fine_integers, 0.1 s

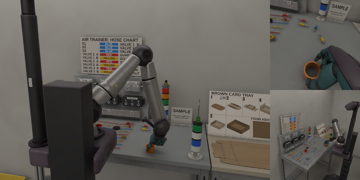R 378 -229 30, 11 41 -90, 96 -27 0, 37, tips 15 11 124, 15 83 125, 6 43 74, -10 40 66, -21 39 60. Base. Camera -801 -381 641, 95 20 -24, 21 -98 1
37838,-22853,3042,-22525,-17123,-5033,3685,1524,1136,12412,1501,8325,12536,577,4316,7413,-999,4004,6586,-2100,3903,5964,0,0,0

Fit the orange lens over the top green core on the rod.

37753,-22833,2474,-22549,-17121,-5030,3127,1524,1536,12412,1501,7825,12536,575,4317,7423,-1007,4021,6537,-2062,3908,5967,1,-11,0
